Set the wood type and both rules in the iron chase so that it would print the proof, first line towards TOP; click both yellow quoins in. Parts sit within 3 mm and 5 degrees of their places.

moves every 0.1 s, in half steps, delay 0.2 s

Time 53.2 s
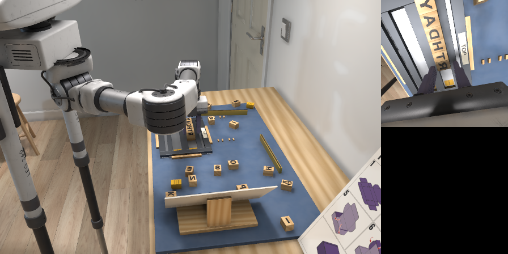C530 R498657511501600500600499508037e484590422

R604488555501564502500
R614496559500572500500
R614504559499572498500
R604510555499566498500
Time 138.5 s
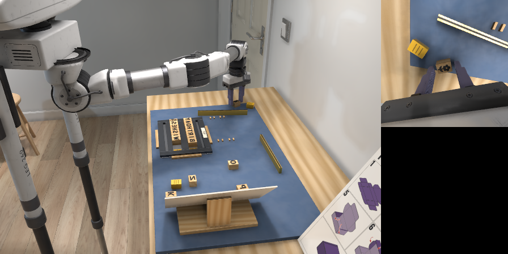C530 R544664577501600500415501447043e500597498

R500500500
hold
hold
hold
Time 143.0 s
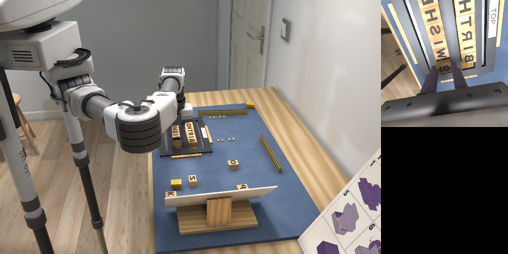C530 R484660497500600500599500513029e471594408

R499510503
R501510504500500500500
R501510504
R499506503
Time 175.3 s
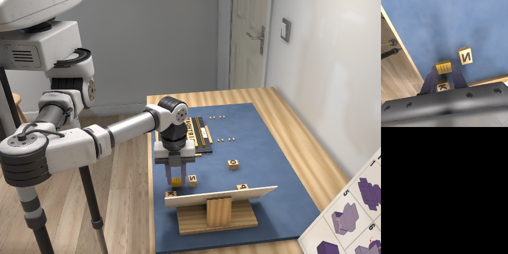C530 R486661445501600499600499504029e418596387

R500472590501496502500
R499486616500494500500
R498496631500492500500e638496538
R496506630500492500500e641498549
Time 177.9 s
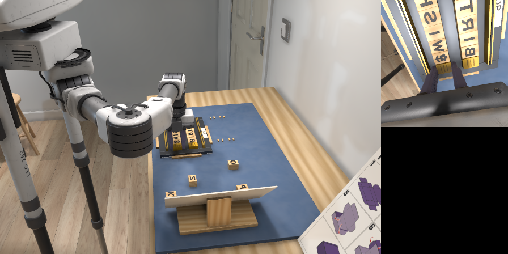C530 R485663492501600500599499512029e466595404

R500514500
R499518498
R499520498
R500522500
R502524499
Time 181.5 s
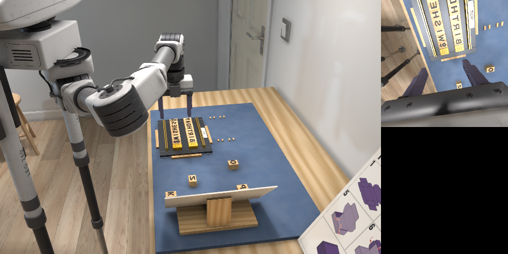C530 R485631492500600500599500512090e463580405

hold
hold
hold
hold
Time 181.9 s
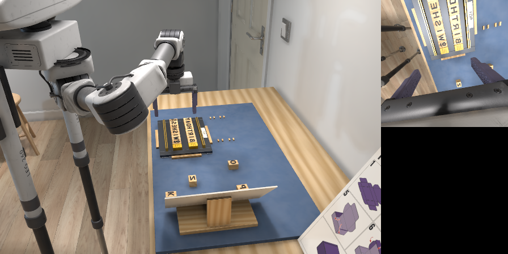C530 R485630492500600500599500512110e463580405

hold
hold
hold
hold
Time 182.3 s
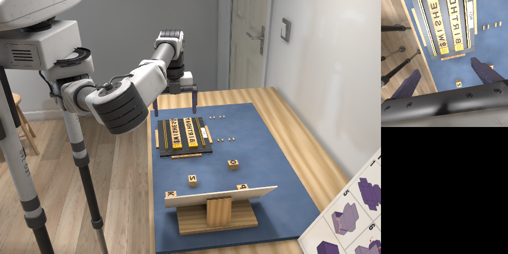C530 R485630492500600500599500512110e463580405

hold
hold
hold
hold
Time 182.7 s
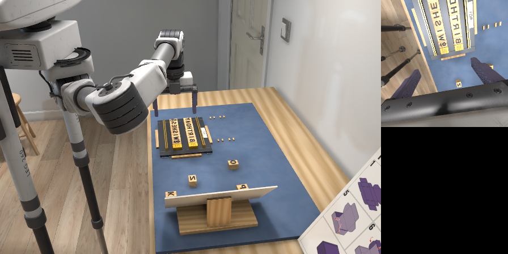C530 R485631492500600500599500512110e463580405

done
